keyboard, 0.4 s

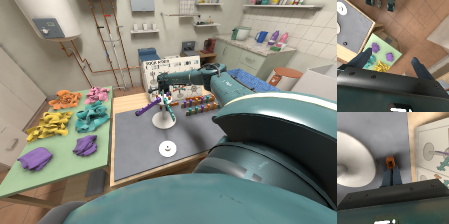R -28 517 590, 0 100 0, -32 0 95, 4. L -409 36 31, 0 100 0, -74 0 -67, 110. Base. Head -42 44. Camera 543, 0 69 72, 100 0 0

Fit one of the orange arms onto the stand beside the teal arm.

R> d2 r85 s4 e2 x4
